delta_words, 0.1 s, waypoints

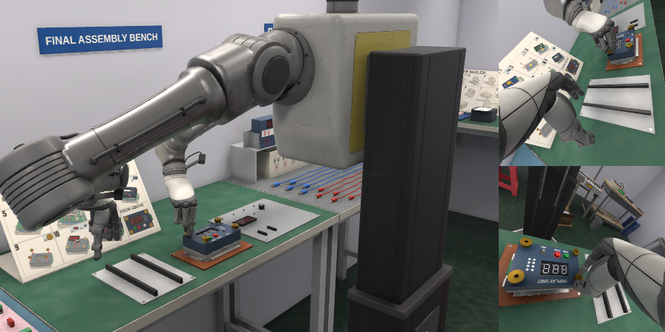R -164 544 1250, 0 100 1, 32 1 -95, 5, tips 16 35 134, 17 65 136, 7 48 73, -11 45 63. L -330 504 1074, 0 100 0, -3 0 -100, 84, tips 11 -1 133, 26 -101 135, 7 -101 135, -11 -43 71. Base. Camera 1418, 0 28 96, 100 0 0

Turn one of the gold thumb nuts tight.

R right 1 up 1 away 1 tipnear 1 cw 15 close 5t501510497i502490497m500500498r500500500 L near 1 tipaway 0 open 1t500501500i500500500m500500500r500500500 B500500500
